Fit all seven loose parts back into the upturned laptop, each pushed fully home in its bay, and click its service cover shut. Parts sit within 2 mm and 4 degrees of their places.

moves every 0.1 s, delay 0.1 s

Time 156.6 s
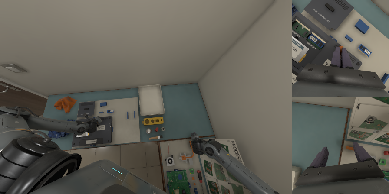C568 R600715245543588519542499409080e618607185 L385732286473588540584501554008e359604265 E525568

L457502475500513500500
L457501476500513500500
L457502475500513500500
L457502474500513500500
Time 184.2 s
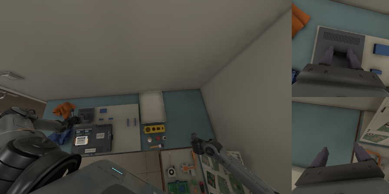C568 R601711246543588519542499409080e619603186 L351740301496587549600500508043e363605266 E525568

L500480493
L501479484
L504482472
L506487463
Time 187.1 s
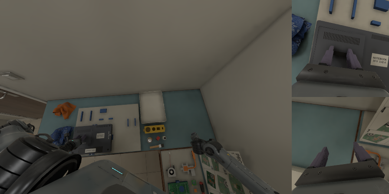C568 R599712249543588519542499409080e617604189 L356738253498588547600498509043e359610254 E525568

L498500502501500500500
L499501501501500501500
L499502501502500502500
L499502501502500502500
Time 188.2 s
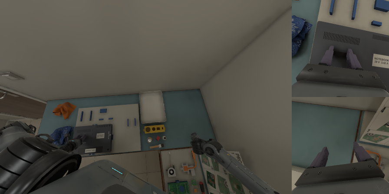C568 R599712249543588519542499409080e617604189 L356738254496587549600500509043e359612253 E525568

L499508501
L499511501
L499513501
L499513501
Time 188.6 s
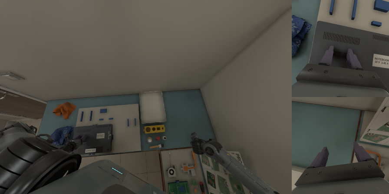C568 R599712249543588519542499409080e617604189 L356739253496587550600499509043e360613252 E525568

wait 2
L499511501
L499509501
L499506501
L499503501500500500500
L499501501
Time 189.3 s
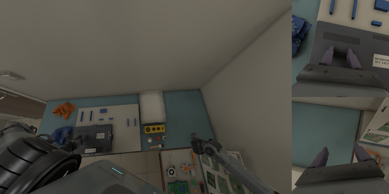C568 R599712249543588519542499409080e617604189 L356739253496586550600499509043e360613252 E525568

L499499501
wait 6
L499500501
hold
L499501501500500500516
hold
hold
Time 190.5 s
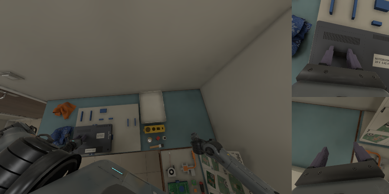C568 R599712249543588519542499409080e617604189 L356739254496587550600499509043e360613252 E525568

hold
L499502501
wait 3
L500500500
L500498500
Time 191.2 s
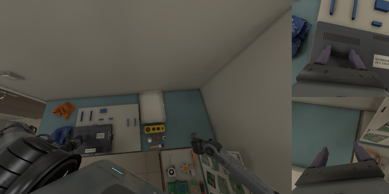C568 R599712249543588519542499409080e617604189 L356739254496586550600500509059e360612253 E525568

L500493500
L498487501500500500516
L492482503
L485479506
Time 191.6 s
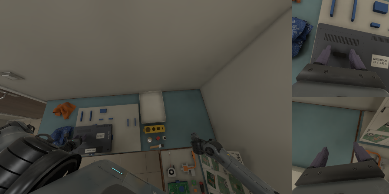C568 R599712249543588519542499409080e617604189 L355736254496586550600500509059e358610254 E525568

L477479510
L471479514
L467480516
L465481516
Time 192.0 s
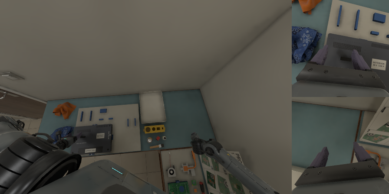C568 R599712249543588519542499409080e617604189 L345727259496586550600500509075e355601258 E525568

L468483515
L473486512
L481490509
L489493506
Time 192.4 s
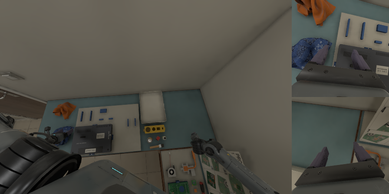C568 R599712249543588519542499409080e617604189 L330718265496587550600500509075e352593260 E525568

L495497503
hold
hold
hold
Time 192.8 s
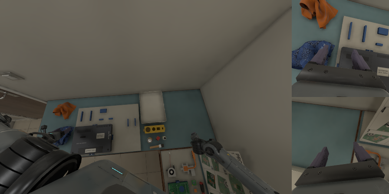C568 R599712249543588519542499409080e617604189 L328717267496586550600500509075e352592261 E525568

hold
hold
hold
hold
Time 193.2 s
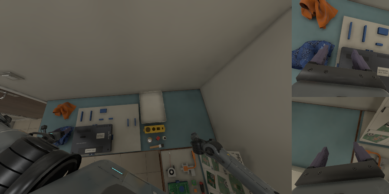C568 R599712249543588519542499409080e617604189 L328717267496586550600500509075e352592261 E525568

hold
hold
hold
hold
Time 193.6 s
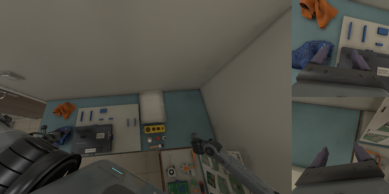C568 R599712249543588519542499409080e617604189 L328717267496586550600500509075e352592261 E525568

done
